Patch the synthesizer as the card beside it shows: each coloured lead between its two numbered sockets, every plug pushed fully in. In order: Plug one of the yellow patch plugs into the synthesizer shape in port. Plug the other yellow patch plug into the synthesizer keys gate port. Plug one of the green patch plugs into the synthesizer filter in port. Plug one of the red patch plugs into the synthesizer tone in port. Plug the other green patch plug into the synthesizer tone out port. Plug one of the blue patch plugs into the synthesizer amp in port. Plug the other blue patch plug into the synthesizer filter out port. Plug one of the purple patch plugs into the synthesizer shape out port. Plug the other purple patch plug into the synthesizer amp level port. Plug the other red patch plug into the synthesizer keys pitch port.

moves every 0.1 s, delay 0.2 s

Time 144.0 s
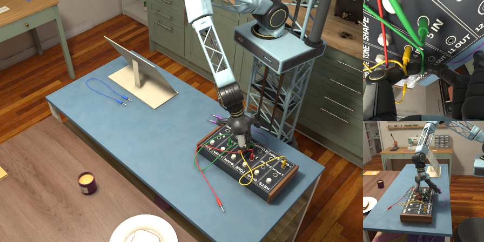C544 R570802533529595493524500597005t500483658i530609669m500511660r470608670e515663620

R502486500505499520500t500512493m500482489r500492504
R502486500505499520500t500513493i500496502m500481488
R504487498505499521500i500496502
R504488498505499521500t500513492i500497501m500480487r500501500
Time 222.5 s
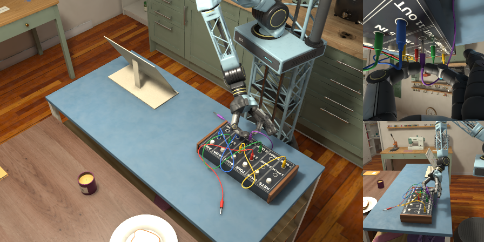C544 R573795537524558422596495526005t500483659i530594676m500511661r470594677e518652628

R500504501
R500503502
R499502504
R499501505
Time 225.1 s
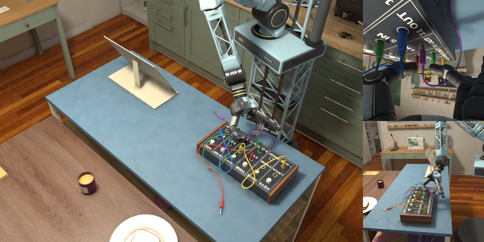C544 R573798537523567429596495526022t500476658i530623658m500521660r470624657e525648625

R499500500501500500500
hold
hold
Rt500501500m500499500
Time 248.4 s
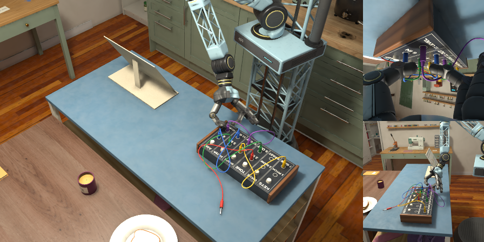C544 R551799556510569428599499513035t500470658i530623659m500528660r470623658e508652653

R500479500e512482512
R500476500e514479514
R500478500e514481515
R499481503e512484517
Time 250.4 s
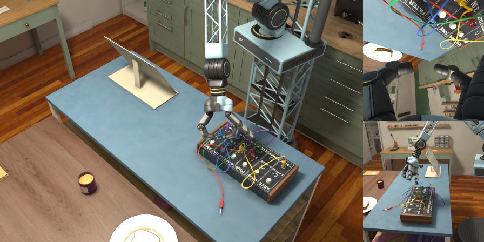C544 R537774507506582443599487491042t500466658i530623659m500531660r470625657e539636626

R495502444506509500500e520519453
R497504444506509501500e521523452
R500513449506510501500e523527451
R504524456506510502500e527530450
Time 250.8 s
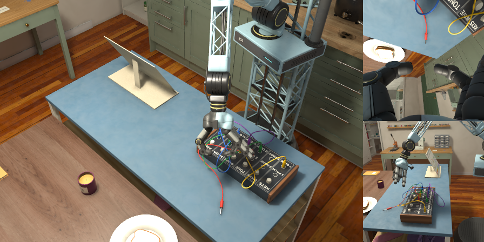C544 R534775485501587450597487479042t500466658i530623659m500531660r470625657e545645607

R511537475506511502500
R517545497506511502500
R518549512506511502500
R516551516506511502500
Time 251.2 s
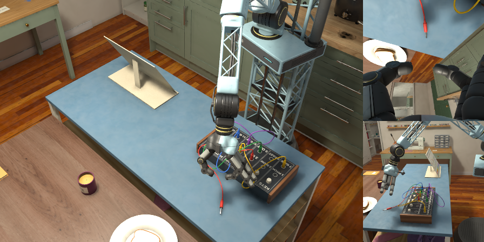C544 R537786471493591459593491464042t500466658i530623659m500531660r470625657e557655590

R511549510505509501500
R505541504503506501500
R500529500502503501500
R499519500
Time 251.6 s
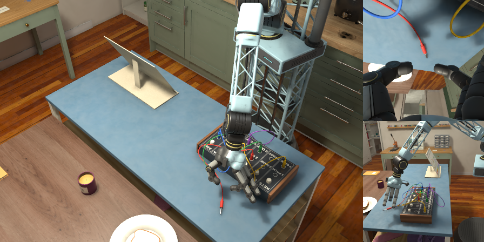C544 R543806475486594467587495451042t500466658i530623659m500531660r470625657e567663579

R499509499
R499504500
hold
hold
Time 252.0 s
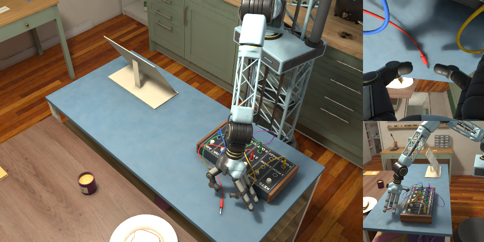C544 R542813475485594469586497449042t500466658i530623659m500531660r470625657e568667577

R499505497t500502500i500502498
R497511493t500506500m500496500
R497518491500499500500t500506500m500495500
R497519492t500505500m500495500
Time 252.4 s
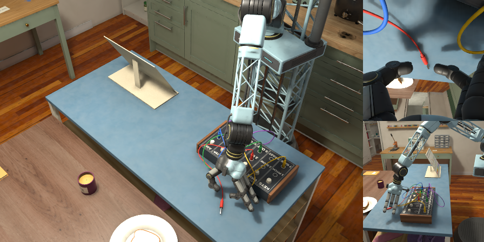C544 R542815473485594469586497449039t500468658i530622659m500531660r470625657e568669575

R498517496500499500500t500503500m500495500
R499513498t500502500m500495500
R500509500t500503500m500495500
R500506500m500495500
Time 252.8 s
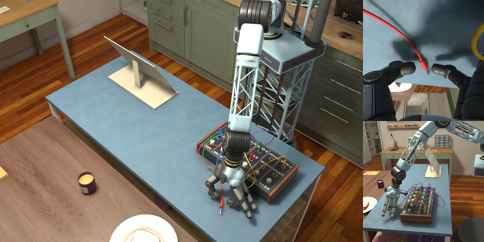C544 R541822471486594469587497451028t500473658i530622660m500524660r470625657e566676573

R500504500t500504499m500495500
Rt500504499m500495500
Rt500504500m500495500
Rt500504500m500495500
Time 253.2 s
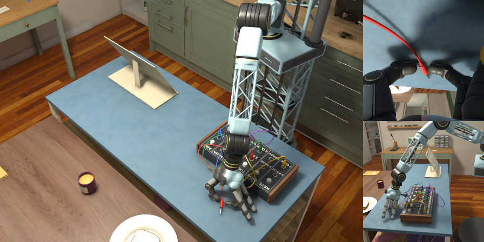C544 R541824471486594469587496451020t500476658i530623659m500519660r470625657e565677572

Rt500504500m500495500
Rt500504500m500495500
Rt500504500m500495500
Rt500502498i500501499m500495497
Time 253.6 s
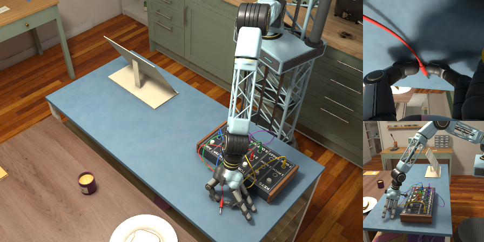C544 R541824471486594469587496451010t500480658i530623658m500513660r470625657e565677572

Rt500507495i500498502m500486491r500496503
Rt500512492i500494505m500478484r500492506
Rt500513492i500491508m500478484r500493506
Rt500515492m500476484r500492506
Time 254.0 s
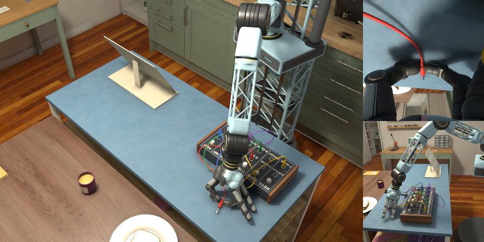C544 R541824471487594469587496451006t500482657i530623659m500511659r470622660e565677572

R500500501t500516492i500491508m500475484r500492506
R499494501i500489508r500492506
R499486500501498501500m500475482r500492505
R500477500504493500500i500492506r500492505
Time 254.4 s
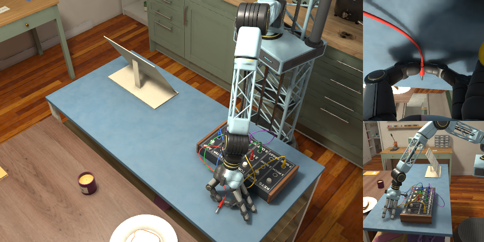C544 R541823471487594468587495451005t500483658i530617663m500511661r470611668e565676573

R499470500507489498500t500512492i500492505m500479485
R498468499508486497500i500492505r500494503
R499471498509484496500t500514491m500477483
R500474498510483496500t500515490i500495503m500475481r500496502
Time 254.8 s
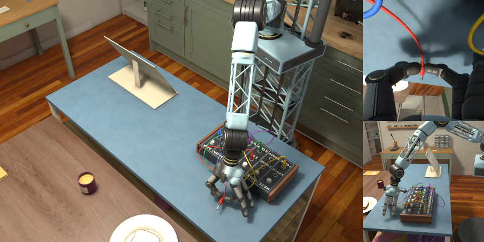C544 R541814471491596473592497460005t500483658i530607670m500511661r470604672e557673578

R501474498511483497500i500496502r500496502
R503474498511483497500
R507475497511483498500i500498501r500497501
R509477497511484499500i500498501
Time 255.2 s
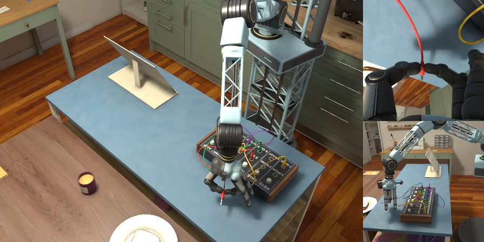C544 R541803471500599486598498483005t500483658i530601674m500511661r470598675e551676579

R512477496511484500500i500498501r500498501
R515479496511483500500
R517481496511483501500
R519484496511484502500
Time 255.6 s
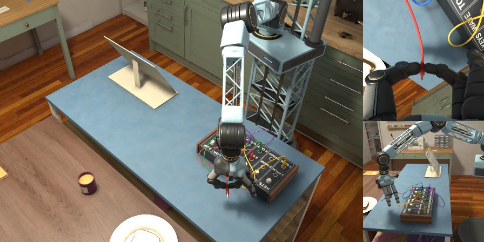C544 R545793470502600502600497506005t500483658i530599675m500511661r470595676e554682574

R521485496510484503500
R522487496510483503500
R523488496510483504500
R524489496510484505500
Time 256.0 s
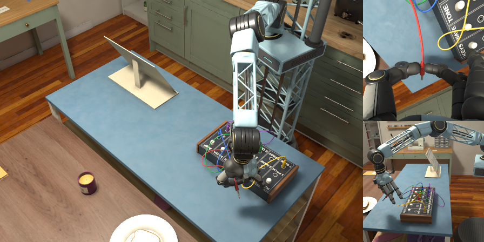C544 R553786469497599516596498529005t500483658i530598675m500511661r470595677e564689568

R525490497510484505500
R525490499510483506500
R524491501509483507500
R525490503509483507500
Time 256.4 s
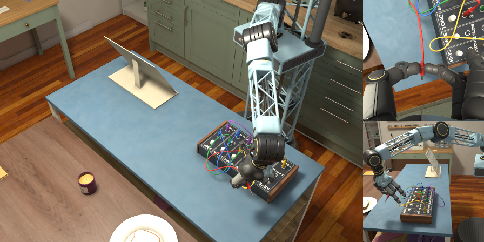C544 R564781468484594529584498553005t500483658i530598675m500511661r470595677e578696562

R524491506508484507500
R523491509508484508500
R522491511507483508500
R522491514507483508500t500513492i500498500m500476483r500499500
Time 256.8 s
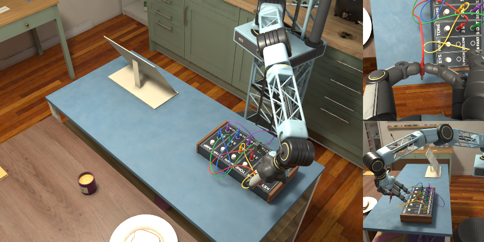C544 R572778469470589533572498570005t500483658i530598675m500511661r470595677e589694560

R520492516506484509500m500477483
R519493518506484509500i500498501
R518493520505484510500t500515491i500498501m500474481
R516494521505483510500
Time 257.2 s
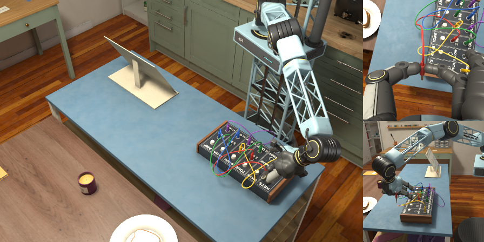C544 R580774475451581532553499585005t500483658i530596676m500511661r470594677e597683563

R516495522504483510500
R515497523504484510500
R515499523503484510500
R514502523503484510500
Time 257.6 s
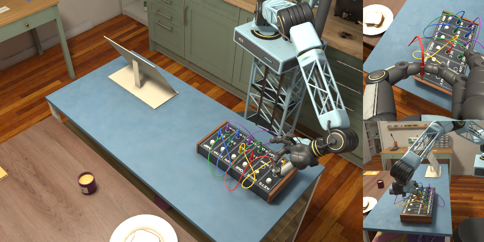C544 R587772484433571522531500595005t500483658i530594676m500511661r470594677e605671569

R514506523502484510500
R511512520501484510500t500514492m500476482
R510518516501484510500
R506523510500484511500i500499500
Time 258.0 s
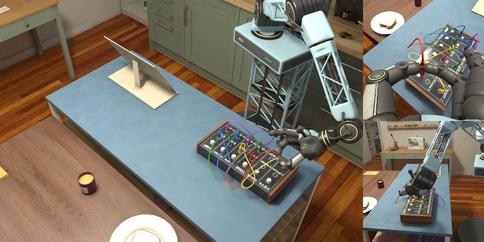C544 R592774493420560507508500600005t500483658i530594676m500511661r470594677e613663574

R503527506499484511500t500512493m500478484
R501529503499487508500t500509495i500499500m500482488r500499500
R501528502499490506500m500483488
R499522502t500507496i500499501m500485490
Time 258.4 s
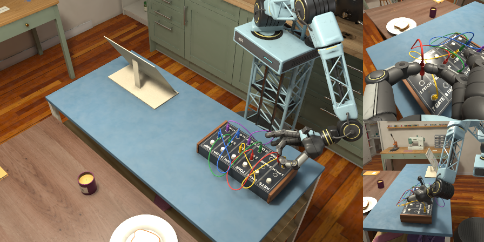C544 R594783496413547487485500599005t500483658i530593677m500511661r470594677e621665573

R500516501m500487491
R500507500i500501500m500486490r500501500
Rt500508496m500486492
Rr500501500
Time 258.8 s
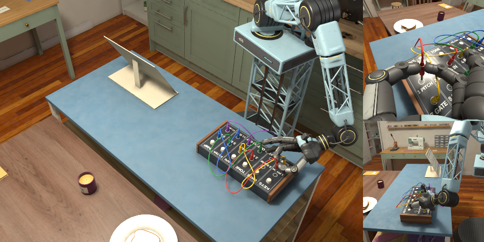C544 R594792496412543481479500598005t500482658i530593677m500511661r470593677e623670571

hold
hold
hold
Ri500515492r500515492
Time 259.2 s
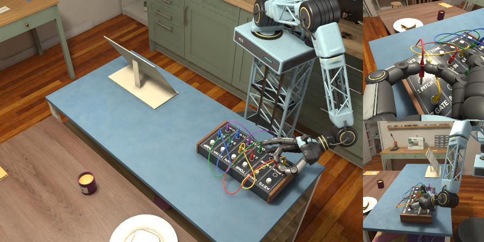C544 R594792496412544481479500598005t500482658i530594677m500510661r470594677e623670571

Rt500509495
Ri500515491r500515491
Ri500515490r500514490
Ri500514490r500514490
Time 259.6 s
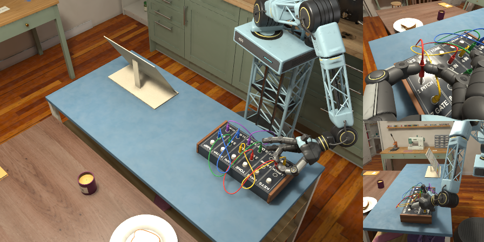C544 R594792496412544481479500598005t500482658i530608669m500510661r470608669e623670571

Ri500512490r500512491
Ri500509493r500508493
Rr500505496
hold
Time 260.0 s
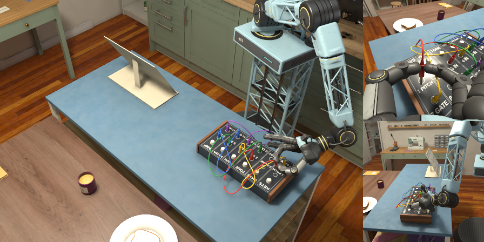C544 R594792496412544481479500598005t500482658i530625657m500510661r470624657e623670571

hold
R500500501499499503500
R501501501498499506500
R502503501498500510500
R502503501497500513500
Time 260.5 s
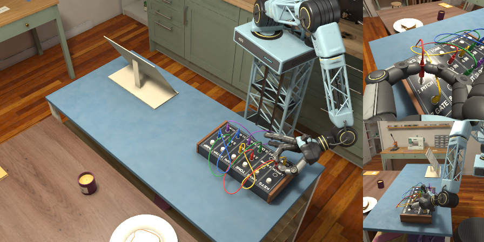C544 R594792496411541480478500598005t500482658i530626655m500510661r470626655e625671570

R502505501497499515500
R501504502497499515500
R501504501497500514500
R501503501497500512500
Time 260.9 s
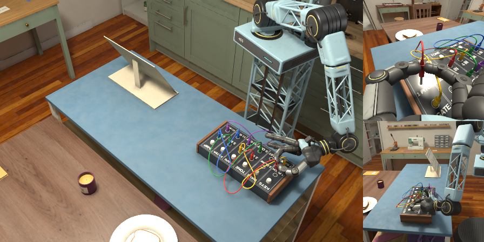C544 R595793497405521478478500598005t500482658i530626655m500510661r470626655e634681568

R501503501498500509500
R501501501498500506500
hold
hold
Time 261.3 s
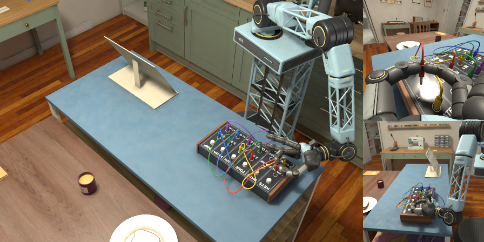C544 R595794497403509478478500598005t500482658i530626655m500510661r470626655e640689566

R499501501
hold
R499503500
R500503500
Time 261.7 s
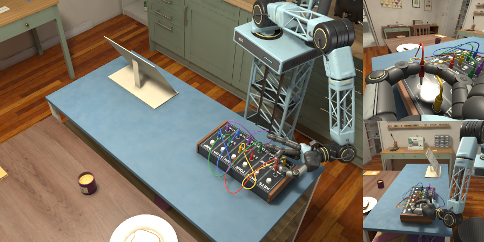C544 R595794497403507478478501598005t500482658i530626655m500510661r470626655e640690566

R500503501
R500503501
R500504500
R500505500
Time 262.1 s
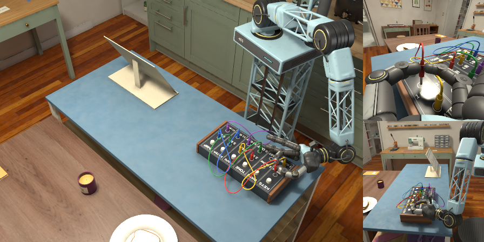C544 R595796497403507478478501598005t500482658i530626655m500510661r470626655e640691566

R500505501
R500504501e498504498
R500504501e498504498
R500505501e499505498
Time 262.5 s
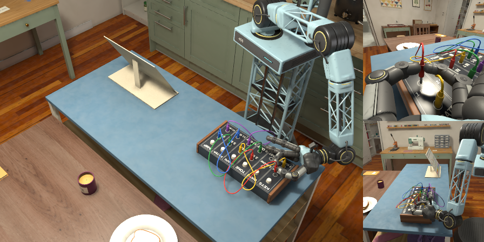C544 R595797497403507478478501598005t500482658i530626655m500510661r470626655e640693565

hold
hold
hold
hold
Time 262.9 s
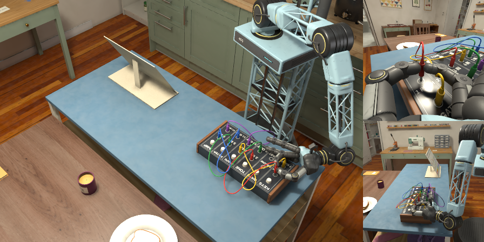C544 R595799497403507478478501598005t500482658i530626655m500510661r470626655e640694565

hold
hold
hold
hold
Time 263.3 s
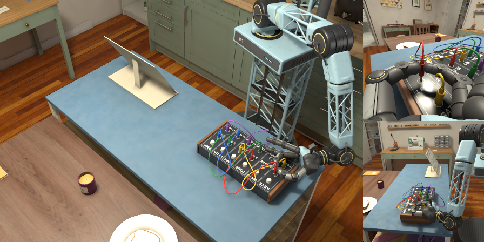C544 R595799497403507478478501598005t500482658i530626655m500510661r470626655e640694565

Rt500503499i500498502m500499498r500498501
R500500500t500500499m500507499
Rt500496499i500499501m500512499r500499501
R499499499501500499500t500494499m500513499
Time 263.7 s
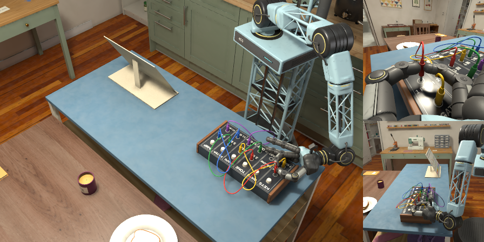C544 R595799497403507478478501598006t500482658i530625657m500512660r470624657e640694565

R498497500502500493500t500495500m500511500
R497494500503500486500
R497492500503500482500
R497493500504500480500m500500501
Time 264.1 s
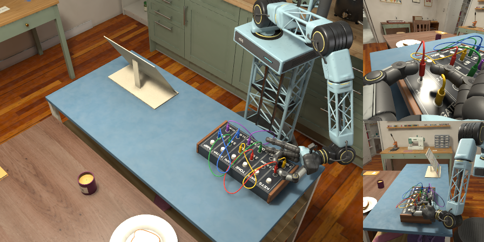C544 R594798497404520478478501598025t500477657i530625657m500526659r470625657e636688566

R497494499504500480500m500496500
R496493499504500480500m500495500
R497494500504500480500
R498494499504500480500t500501500m500497500
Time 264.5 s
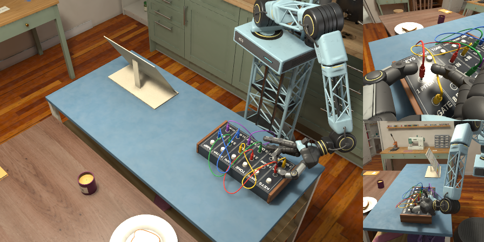C544 R594796496412543480478501598023t500477658i530625657m500523660r470625657e624672569

R498496500504500480500
R498497500504500482500
R499498500503500488500
hold
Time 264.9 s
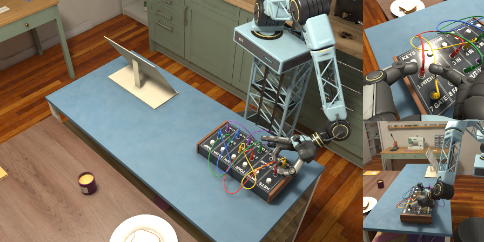C544 R593795496428567483478501598020t500477658i530625657m500520660r470625657e610661574

hold
hold
hold
hold
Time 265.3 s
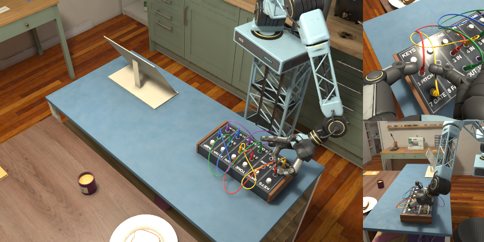C544 R594795496430569484478501598020t500477658i530625657m500520660r470625657e607660575

hold
R499499501
hold
hold
hold
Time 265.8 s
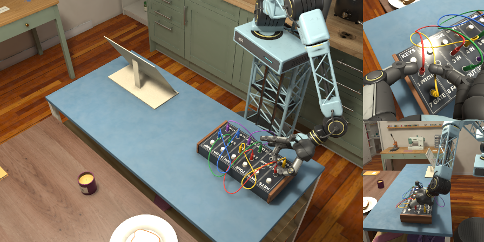C544 R593795496430569484478501598020t500477658i530625657m500520660r470625657e607660575

R499500501t500502500m500497500
R499499502t500504500m500496500
Rt500504500m500496500
Rt500504500m500496501
Rt500504500m500496501
Rt500504500m500495500
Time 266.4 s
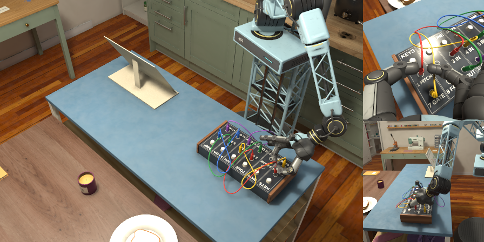C544 R593795497429569484478501598013t500480658i530625657m500516660r470625657e607660575

R501501500t500504500m500495500
R502501500t500504500m500495500
R501504500t500499500m500495500
R500506500t500502498i500499501m500495497
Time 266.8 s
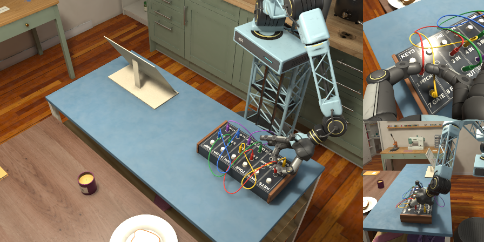C544 R593795497429569484478501598003t500485658i530625657m500511661r470625657e607660575

R499509500t500509494i500495505m500486491r500495505
R499509500t500516491i500493506m500478485r500493506
R499506500t500516491i500492507m500476484r500493506
Ri500491507m500477484r500492506
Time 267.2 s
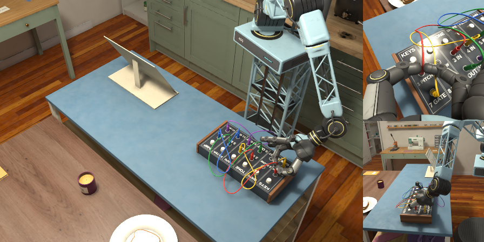C544 R593797496429569484478501598000t500486657i530620661m500508659r470621661e608661574

Ri500493505r500492506
Ri500494504r500492506
R500504502i500496503r500492505
R499506501i500495503r500493504
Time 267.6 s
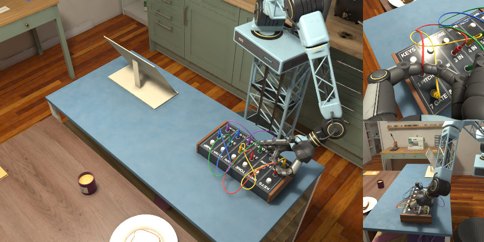C544 R593797496429569483478501598000t500486657i530611668m500508659r470613667e608662574

R499509501
R499512501i500498501r500494503e497508495
R499514501i500497501m500477485r500494503
R498514500i500497502r500494503
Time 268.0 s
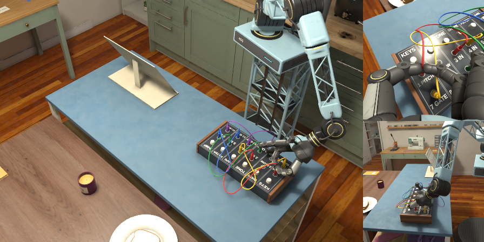C544 R593798496430569483478501598000t500486656i530605672m500508658r470604672e607663573

R498511501i500496502r500495502
R498509501i500496502r500495502
hold
hold
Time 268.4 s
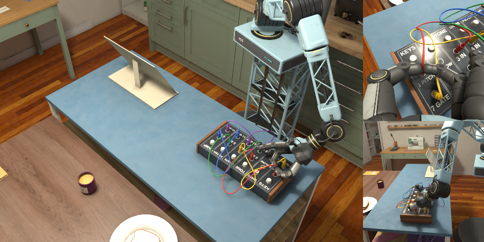C544 R593800496430569483478501598000t500486656i530601674m500508658r470598675e607664572

Ri500498501
hold
hold
hold
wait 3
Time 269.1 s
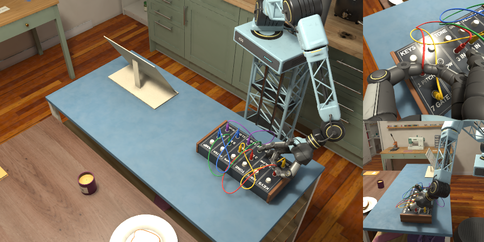C544 R593800496430569484478501598000t500487656i530598675m500508658r470597675e607664572

hold
hold
hold
R500509500
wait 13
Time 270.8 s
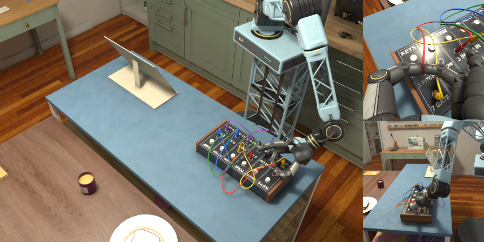C544 R592800496430569484478501598000t500487656i530598675m500508658r470597675e607664572

hold
hold
hold
hold
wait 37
